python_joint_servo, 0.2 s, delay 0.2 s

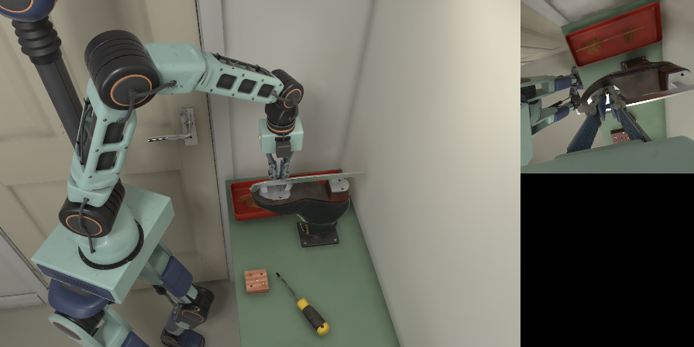R joints -14 18 35 110 -13 55 -62, 342 299 1044, 0 -1 -100, 89 46 0, 8. Torso joints 388. Base. Camera 542 -382 1891, -22 61 -76, 94 34 0
arm.servo_j([-0.246, 0.319, 0.614, 1.927, -0.230, 0.967, -1.083])
arm.gripper.move(0.008)
torso.move(0.388)
base.move(0.000, 0.000, 0.000)

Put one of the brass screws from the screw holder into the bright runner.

arm.servo_j([-0.248, 0.322, 0.612, 1.930, -0.234, 0.961, -1.081])
arm.gripper.move(0.006)
